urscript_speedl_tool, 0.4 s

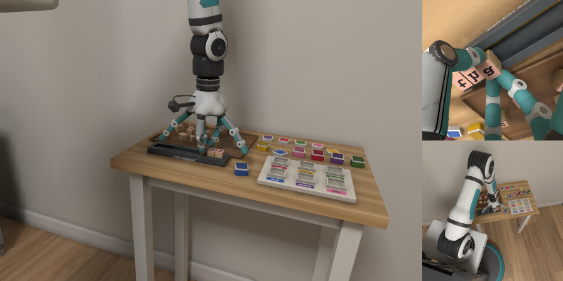R -1 284 717, 1 100 2, 31 -3 95, 18, tips 0 -27 147, 112 -36 129, 7 10 147, -6 10 147, -112 -36 129. Base. Camera 328, 2 36 93, 100 -4 0

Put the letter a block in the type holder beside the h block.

speedl(in_tool([-0.004, -0.001, 0.014, 0.00, 0.00, 0.00]), a=5)
rq_move(251)
set_thumb([0.000, 0.000, 0.000])
set_index([0.000, 0.000, 0.000])
set_middle([0.000, 0.000, 0.000])
set_ring([0.000, 0.000, 0.000])
set_little([0.000, 0.000, 0.000])
set_base([0.000, 0.000, 0.000])
